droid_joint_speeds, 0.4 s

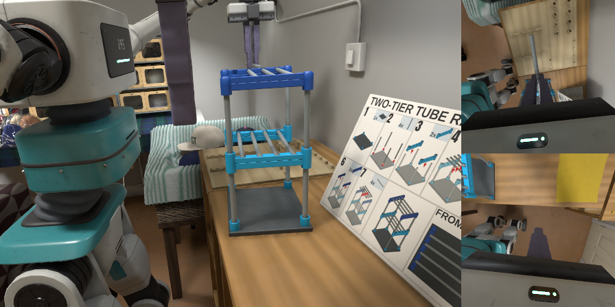R joints 141 80 -105 121 -63 116 -135, 299 -366 341, 0 -1 -100, 0 -100 1, 0. L joints 126 49 -102 92 -67 104 -42, 454 276 353, 0 0 -100, 100 7 0, 8. Torso joints 384. Base. Camera 333 -706 406, 4 95 -32, 100 -6 -6

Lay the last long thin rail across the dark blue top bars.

[0.00, 0.00, 0.00, 0.00, 0.00, 0.00, 0.00, 1.00, 0.12, -0.47, 0.17, -0.02, 0.31, 0.03, 0.42, 1.00, 0.000, 0.000, 0.000, 0.000]
